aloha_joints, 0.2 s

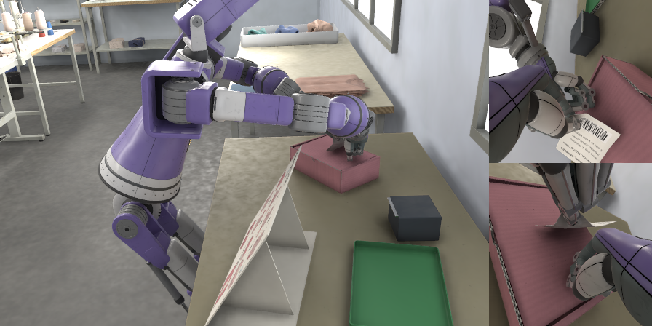R joints 110 11 -109 69 113 -38 -27, 539 92 871, -7 -1 -100, 28 96 -3, 0, tips 20 62 103, 21 43 63, 6 40 64, -10 38 59. L joints 74 61 -67 130 23 -51 10, 501 147 942, 58 21 -79, -49 86 -14, 0, tips 16 -42 124, 17 -53 125, 7 -45 62, -10 -43 56. Torso joints 438. Base. Camera 246 -1370 1579, -3 90 -43, 100 1 -5
[1.283, 1.068, -1.166, 2.275, 0.393, -0.888, 0.171, 0.00, 0.016, -0.042, 0.124, 0.017, -0.053, 0.125, 0.007, -0.045, 0.062, -0.010, -0.043, 0.056, 1.921, 0.194, -1.897, 1.200, 1.965, -0.660, -0.473, 0.00, 0.020, 0.062, 0.103, 0.021, 0.043, 0.063, 0.006, 0.040, 0.064, -0.010, 0.038, 0.059, 0.438, 0.000, 0.000, 0.000]

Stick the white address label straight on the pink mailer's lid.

[1.283, 1.061, -1.164, 2.278, 0.386, -0.905, 0.180, 0.00, 0.018, -0.050, 0.121, 0.018, -0.046, 0.123, 0.007, -0.045, 0.062, -0.010, -0.043, 0.056, 1.906, 0.182, -1.911, 1.181, 1.957, -0.665, -0.479, 0.00, 0.017, 0.050, 0.115, 0.021, 0.042, 0.064, 0.006, 0.039, 0.065, -0.010, 0.038, 0.059, 0.437, 0.000, 0.000, 0.000]
